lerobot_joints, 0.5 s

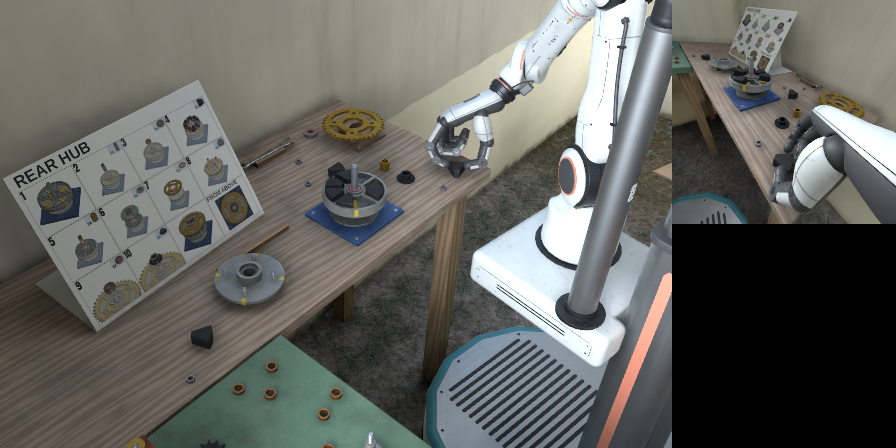R joints 30 6 136 32 73 -119, 392 12 13, -26 34 -90, 74 67 3, 14, tips 24 41 155, 24 93 157, 9 61 105, -14 57 94, -30 56 84. Torso joints 394. Base. Camera -482 1052 957, 61 -47 -64, -62 -78 -1
{"j1.pos": 29.5, "j2.pos": 5.7, "j3.pos": 135.8, "j4.pos": 32.4, "j5.pos": 72.9, "j6.pos": -119.4, "grip.pos": 11, "thumb_x.pos": 24.3, "thumb_y.pos": 41.2, "thumb_z.pos": 154.8, "index_x.pos": 24.2, "index_y.pos": 92.6, "index_z.pos": 156.9, "middle_x.pos": 8.5, "middle_y.pos": 61.3, "middle_z.pos": 104.7, "ring_x.pos": -13.8, "ring_y.pos": 57.2, "ring_z.pos": 93.8, "little_x.pos": -30.5, "little_y.pos": 55.6, "little_z.pos": 84.3, "t1.pos": 394.0, "forward.pos": 0.0, "left.pos": 0.0, "turn_left.pos": 0.0}

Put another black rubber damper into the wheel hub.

{"j1.pos": 29.5, "j2.pos": 5.8, "j3.pos": 135.9, "j4.pos": 32.7, "j5.pos": 72.5, "j6.pos": -119.5, "grip.pos": 6, "thumb_x.pos": 24.4, "thumb_y.pos": 44.7, "thumb_z.pos": 154.8, "index_x.pos": 24.8, "index_y.pos": 88.1, "index_z.pos": 157.0, "middle_x.pos": 8.4, "middle_y.pos": 61.6, "middle_z.pos": 105.1, "ring_x.pos": -13.8, "ring_y.pos": 57.3, "ring_z.pos": 93.7, "little_x.pos": -29.7, "little_y.pos": 55.5, "little_z.pos": 83.7, "t1.pos": 394.0, "forward.pos": 0.0, "left.pos": 0.0, "turn_left.pos": 0.0}
